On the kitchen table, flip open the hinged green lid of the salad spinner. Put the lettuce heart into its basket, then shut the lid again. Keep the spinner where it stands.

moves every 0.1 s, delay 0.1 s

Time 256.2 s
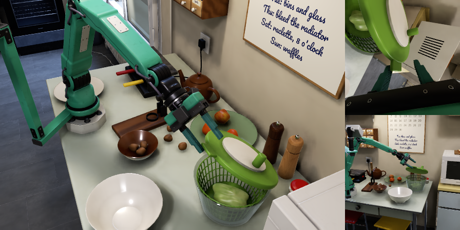C538 R527635388560556443569428501055

R480551489513516488500
R484548491512515488500
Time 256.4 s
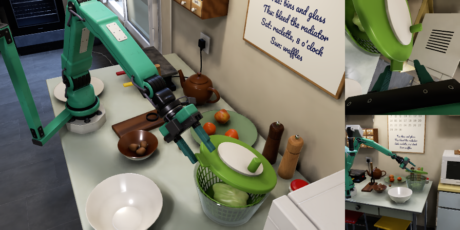C538 R522643386558556441564424490055

R488542493511513490500
R491535495509511491500
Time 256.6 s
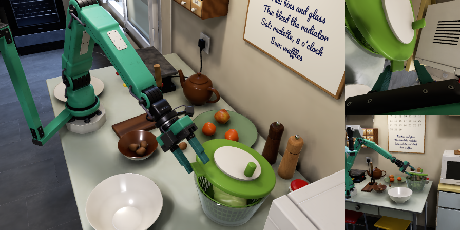C538 R519654384556557440555420476055

R494527496507508493500
R496521498505506494500
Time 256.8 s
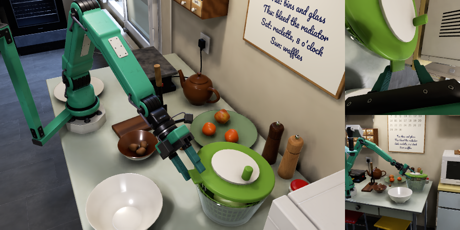C538 R517660383556557440549419468055

R498515499504504496500
R499511499
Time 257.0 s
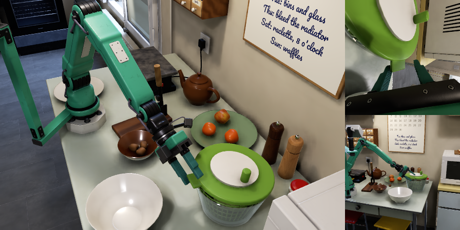C538 R516664382555557439545418464055

R499508499502502498500
R500507499
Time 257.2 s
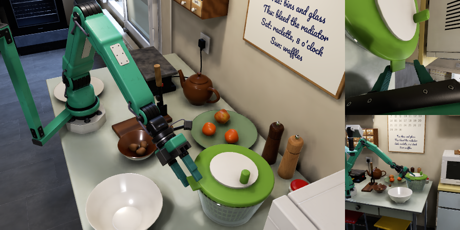C538 R516666382555557439543418462055

R500506499501501499500
R500506499501501499500
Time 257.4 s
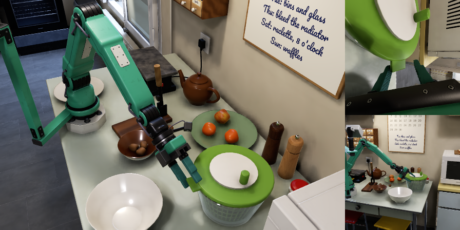C538 R516667382555557439542418461055

R500506499501501499500
R500506500501502498500
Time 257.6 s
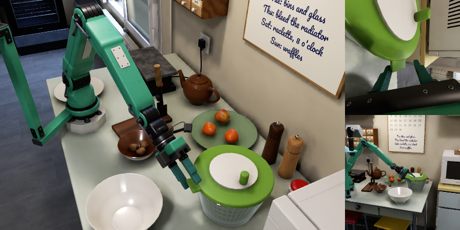C538 R516668382555557439541418460055

R500507500
R499507500501501499500
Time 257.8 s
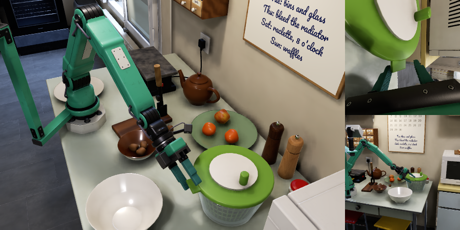C538 R516669382555557439540418459055

R499505500501501499500
hold
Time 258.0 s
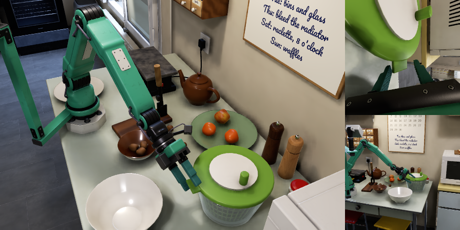C538 R516670382555557439539418459055

hold
hold
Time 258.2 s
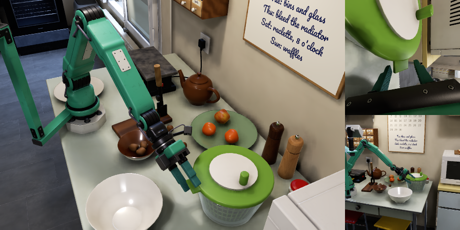C538 R516671382555557439538418458055

R496496504
R492491509
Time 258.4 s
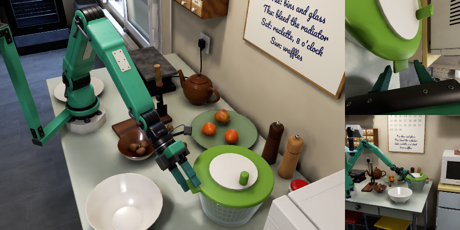C538 R516671382555557439538418458055

R486484516
R482478521501500501513
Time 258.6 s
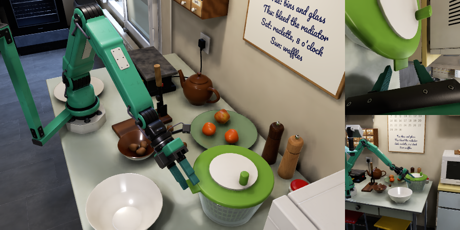C538 R514669383555557439538418458055

R480468523504500503500
R480460522507500506526
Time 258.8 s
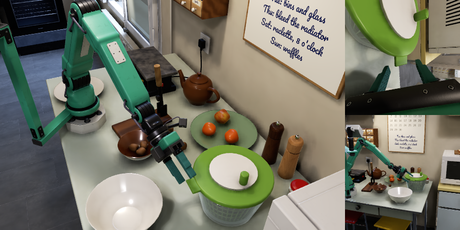C538 R511665387555557439539418457068

R483452519510500509500
R485448516512500511515
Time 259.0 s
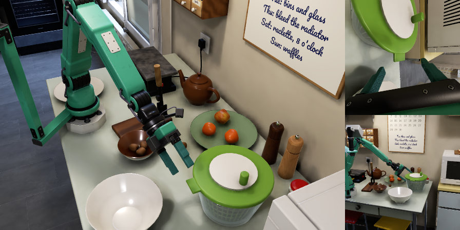C538 R508659390553562442541421454089

R488449513512500511500
R490454511511500511507
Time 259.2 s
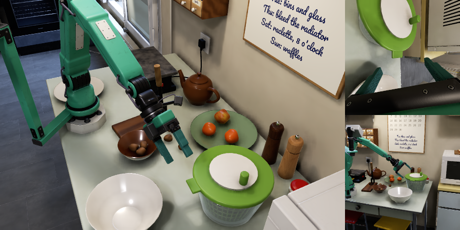C538 R506653392550567445545426450103

R492464509509500509500
R494473507507500507500
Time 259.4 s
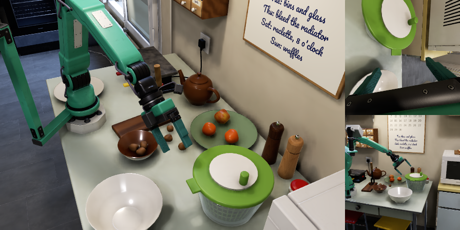C538 R505645394546573449549432446110

R496484504
R498492502
